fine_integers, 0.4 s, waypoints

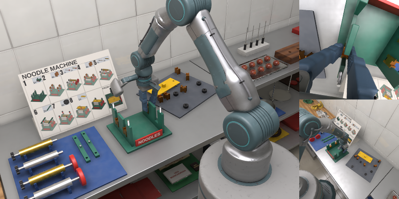R 559 -37 78, -1 1 -100, 21 98 1, 17. Base. Camera -325 705 928, 62 -54 -57, -68 -73 -5
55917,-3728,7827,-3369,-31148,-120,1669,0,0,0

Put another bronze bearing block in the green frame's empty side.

55872,-3737,6811,-3368,-31164,-117,0,-8,-23,-1
